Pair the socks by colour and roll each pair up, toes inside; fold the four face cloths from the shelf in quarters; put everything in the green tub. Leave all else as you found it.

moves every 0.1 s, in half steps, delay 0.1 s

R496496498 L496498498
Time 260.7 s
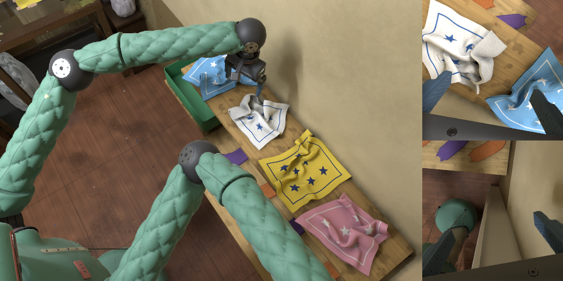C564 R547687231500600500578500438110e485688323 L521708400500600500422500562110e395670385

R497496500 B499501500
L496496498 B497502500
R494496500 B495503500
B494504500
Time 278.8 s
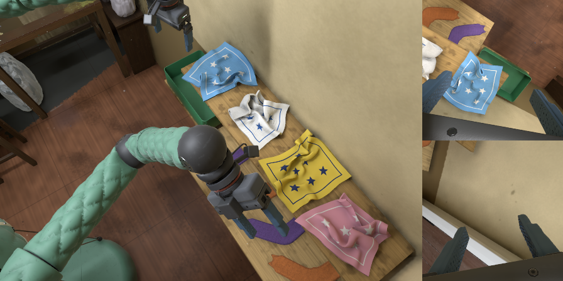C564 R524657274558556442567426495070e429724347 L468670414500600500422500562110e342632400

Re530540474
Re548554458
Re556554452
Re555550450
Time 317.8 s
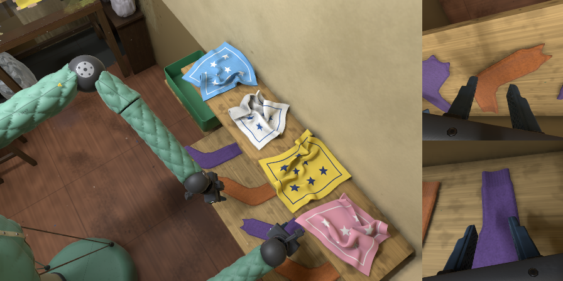C564 R574811303549574547569500428044e440805218 L509805333546589503494500600042e395695400

R533506527502500499500e522482529 L562514441498528491500e541544446
R532506525e527472535 L561516439499530490500e541548443
R531504521 L560516441499528490500e538548443
R528500523502500499500 L558516442498526491500
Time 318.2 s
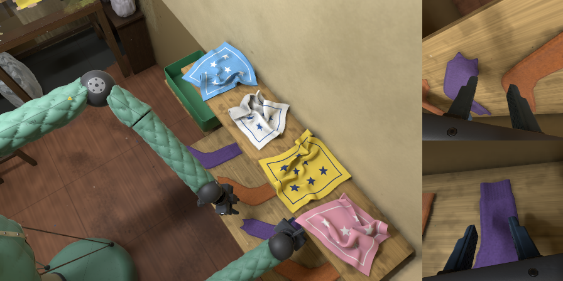C564 R580813308549573547569500428044e444803222 L521808322550586493512501599042e401700392

R524506519 L552520447499526493500
R523502517 L549518453499524493500
R519502516 L544516456499522493500e528558444
R515500514500500497500 L535512464499516493500e523552451
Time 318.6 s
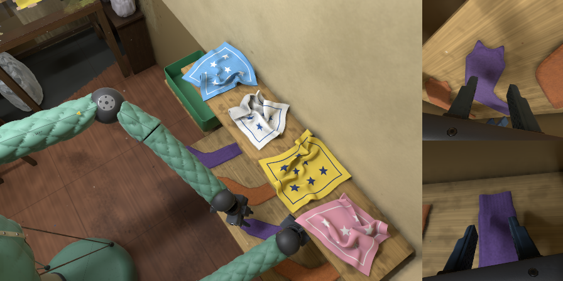C564 R587815312549573548569500428044e449797228 L534814310552584482532501595042e408710380

R512500511500500497497 L528510468498514494500e517550456
R507498508 L519506479499510496500
R504496505 L511500488500506497500
R500496503 L502500496
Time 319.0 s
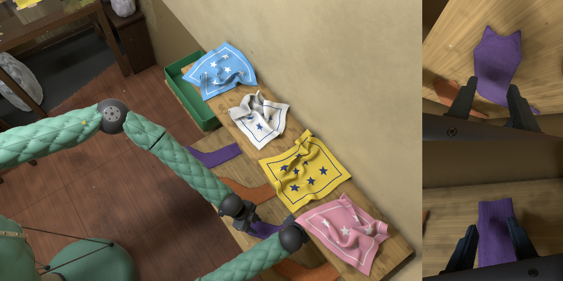C564 R589816314550572548569500428041e450796229 L539816305553582478539500592042e410714375

L499496498
L497494500499500498500
hold
hold
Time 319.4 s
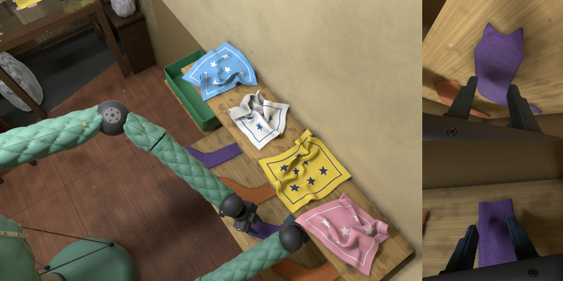C564 R589816314550572548569500428041e450796230 L540816305553582477540500592042e411715374

L496496498
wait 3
R498498501500502500500 L497498500
R498502501 L499504498
R501508502500502500500 L500510497500498500500
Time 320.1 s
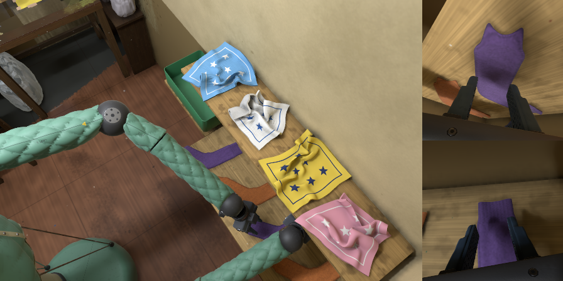C564 R589816314550572548569500427041e450796230 L540816305553582477540500592042e411715374

R501514502500504500500 L502514496500496500500
R503518503500506500500 L502518496500496500500
R503520503500506500500 L505520496500496500500
R504516505500506500500 L503518497500496500500
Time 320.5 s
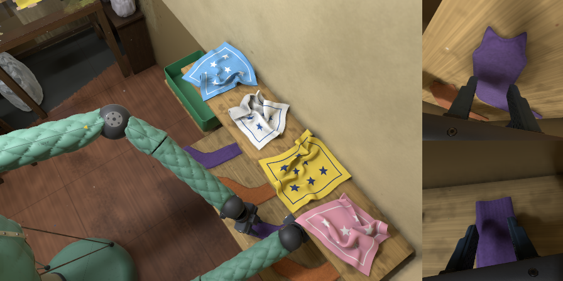C564 R590820315551572546567500426041e450796231 L541820304553582478538501593042e411718372

R503516503500504500500 L503516497502496499500
R500512503500504500500 L502510499
R498506501 L499506496500498500500
hold
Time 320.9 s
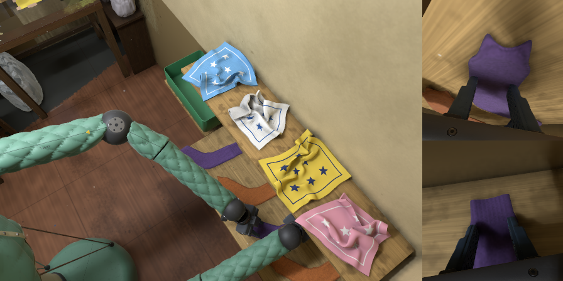C564 R591824315553572545564500423041e449796233 L543824304554582480536500593042e412721369

hold
hold
R498496501500500500494 L497498500500500500493
hold
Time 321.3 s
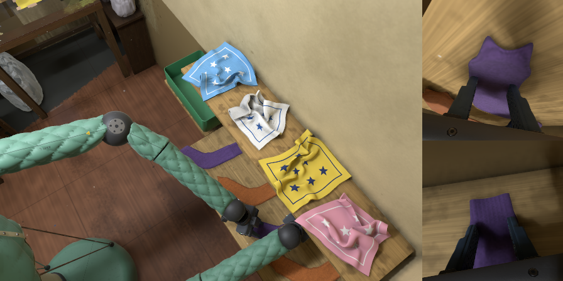C564 R591824315553572544564500423041e449796233 L543825304554582480535500594042e412722368

R497496500
hold
hold
hold
R497496500499500498495 L494496500500500500495
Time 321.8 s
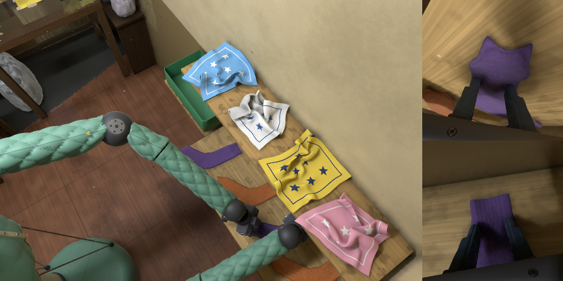C564 R592824315553572544564500423035e449796233 L543825304553582480535501594035e412722368

hold
hold
hold
R497496500500500500495 L497496500502500499495
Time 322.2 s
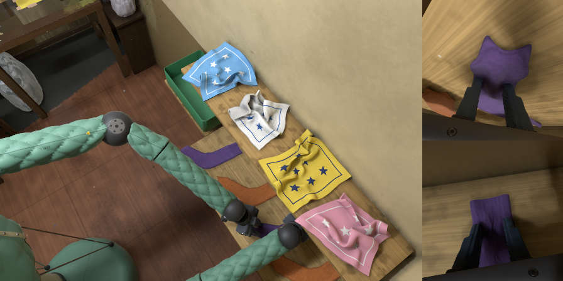C564 R592824315553572544564500423030e449796233 L543825304553582480535501594030e412722368

hold
hold
hold
R498496501500500500494 L494498500500500500495
hold
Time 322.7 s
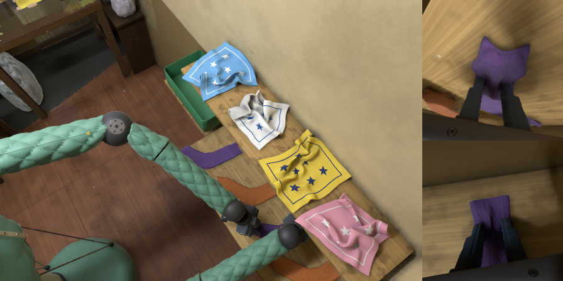C564 R591824315553572544564500423025e449796233 L543825304554582480535500594025e412722368

hold
hold
R497496500500500500495 L497496500500500500494
hold
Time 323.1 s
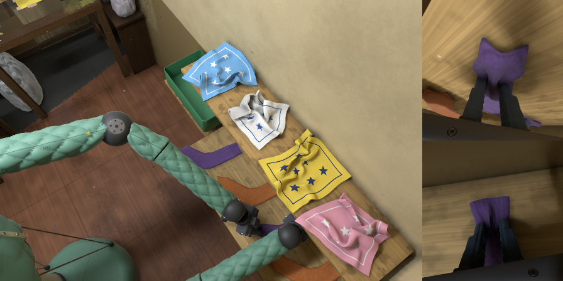C564 R592824315553572544564500423019e449796233 L543825304554582480535500594020e412722368

hold
hold
R497496500500500500495 L494498500500500500496
Le506518482
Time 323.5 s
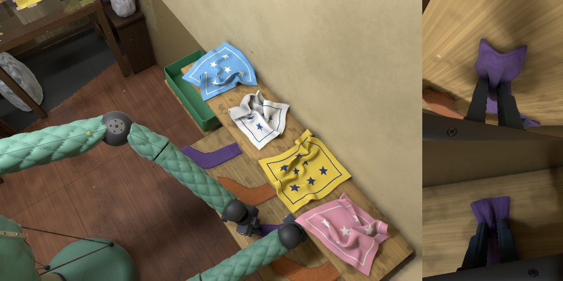C564 R592824315553572544564500423009e449796233 L543825304553582480535500594010e412722368

hold
hold
hold
R497496500500500500497 L496496501500500500497
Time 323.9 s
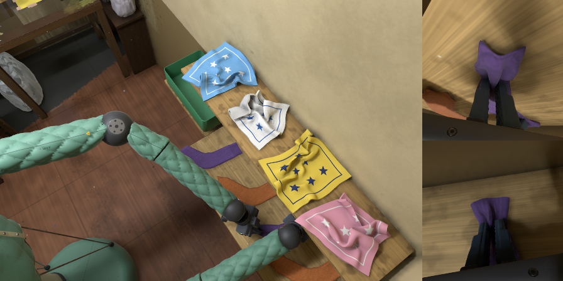C564 R592824315553572544564500423009e449796233 L543825304554582480535500594010e413721368

hold
R498498501500500500503
hold
R497496500499500498495 L497498500500500500495
hold
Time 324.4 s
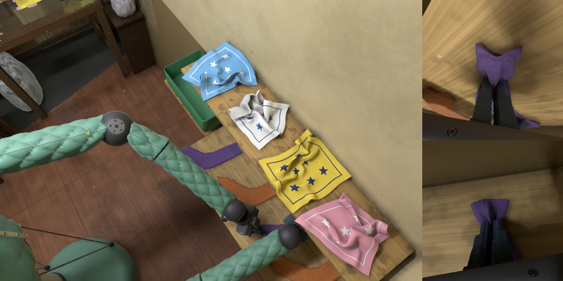C564 R592824315553572544564500423005e449796233 L543825304553582480535500594005e412721368

hold
hold
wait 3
R496490501 L494490500
R496484501 L492484499
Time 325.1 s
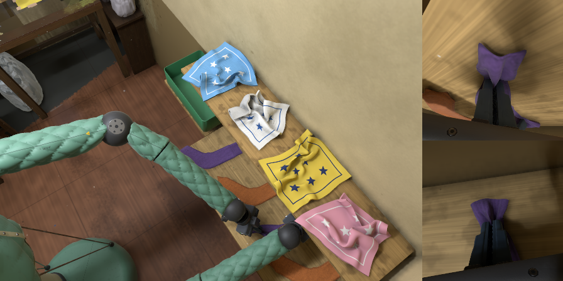C564 R591824315553572544564500423003e449796233 L543824304553582479535501594003e412721368

R493472501 L492472499
R490460501 L489460499
R487452500 L487450500
R486448502 L484448500e500480506
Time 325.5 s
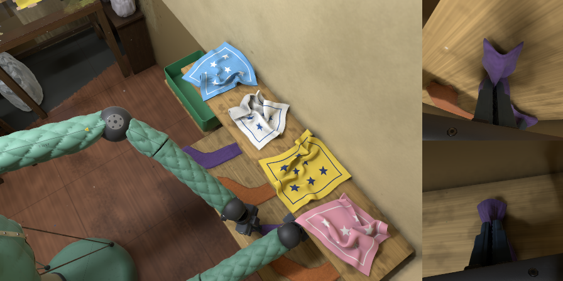C564 R590819315553572544564500423003e449796232 L542819304553582480535500594003e412718370

R486448502 L483448502
R485446505 L483446502
R484452503 L481452503
R483456504 L483458504
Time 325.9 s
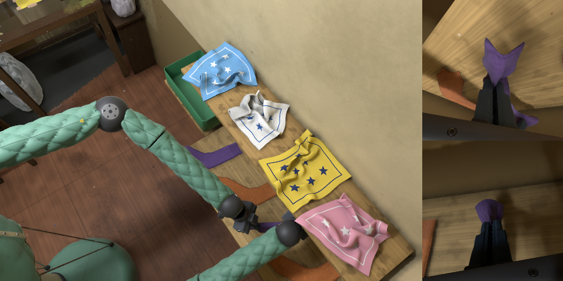C564 R588809316553572544564500423003e449796232 L539809304553582480535500594003e411710375

R483468504 L483470504
R484478506 L481478503
R481488509 L478488508e497504505
R478494511 L478494514e497502505
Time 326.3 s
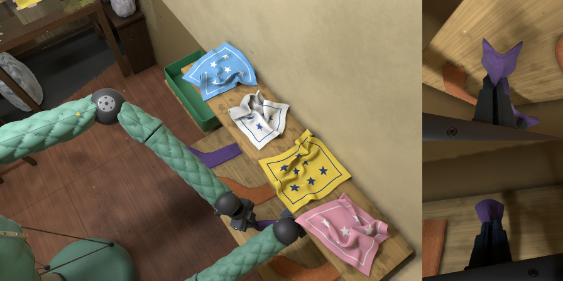C564 R585803317553572544564499423003e449796231 L536804305553582479535500594003e409705379

R484494509 L485496510e500514500
hold
hold
hold
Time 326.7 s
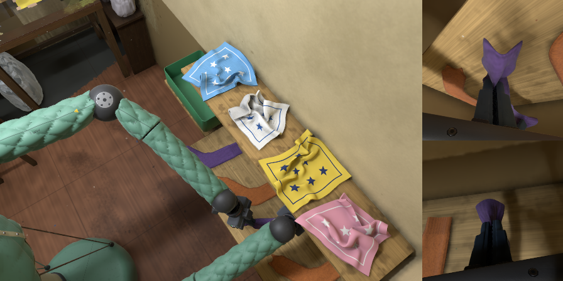C564 R582803318553572544564499423003e448798232 L534804307553582479535500594003e408703381

hold
hold
L493494501
hold
